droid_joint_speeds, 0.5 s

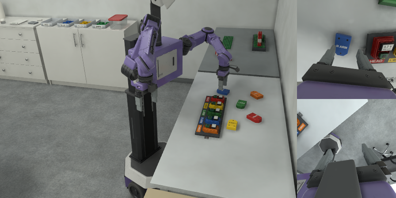R joints 162 -17 -49 111 50 -84 -31, 371 -445 1069, 0 0 -100, 0 -100 0, 94. L joints 61 96 108 137 55 96 22, 336 340 840, 0 0 -100, 17 -99 0, 66. Torso joints 682. Base. Camera 1239 -1333 1778, -61 63 -48, 74 67 -5

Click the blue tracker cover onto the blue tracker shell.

[0.00, 0.00, 0.00, 0.01, 0.00, 0.00, 0.00, 0.00, -0.01, 0.02, -0.06, -0.01, 0.00, -0.09, 0.00, 0.30, 0.000, 0.000, 0.000, 0.000]
